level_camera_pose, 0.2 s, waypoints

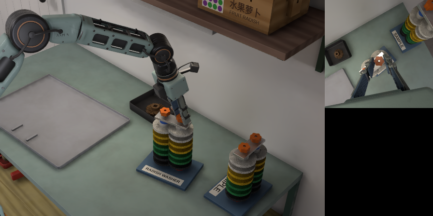R 63 877 1151, 25 95 19, 55 2 -84, 33. Base. Camera 1116, 0 59 80, 100 0 0
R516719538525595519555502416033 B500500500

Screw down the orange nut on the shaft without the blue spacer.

R516719538528595514523507403031
